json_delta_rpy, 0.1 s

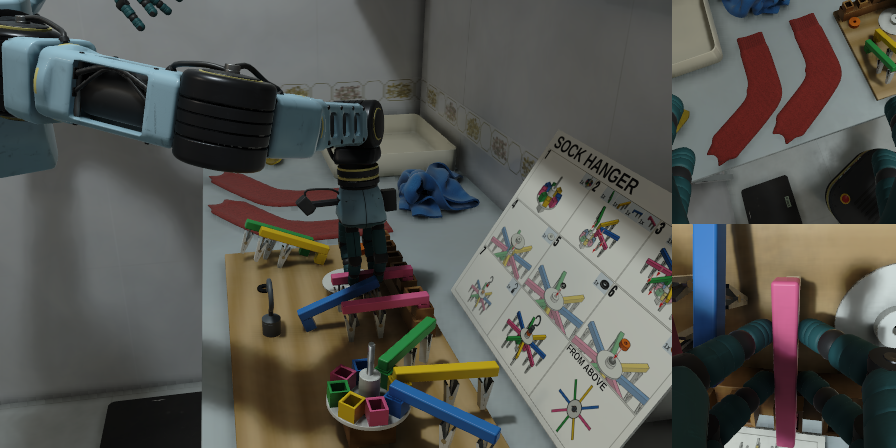R 459 -366 874, -2 -14 -99, 41 90 -14, 11, tips 18 -12 132, 19 15 132, -19 15 132, -19 -12 132. L 386 183 1204, 55 -41 -73, -67 -73 -9, 112, tips 19 66 131, 19 -66 131, -19 -66 131, -19 66 131. Base. Camera -55 -1053 1339, 51 75 -41, 83 -56 0

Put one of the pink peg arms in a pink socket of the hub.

{"right": {"grip": 0.00, "thumb": {"thumb_x": 0.0, "thumb_y": 11.1, "thumb_z": -6.8}, "index": {"index_x": 0.0, "index_y": -15.8, "index_z": -10.7}, "middle": {"middle_x": 0.0, "middle_y": -16.2, "middle_z": -10.8}, "ring": {"ring_x": 0.0, "ring_y": 15.5, "ring_z": -10.6}}}
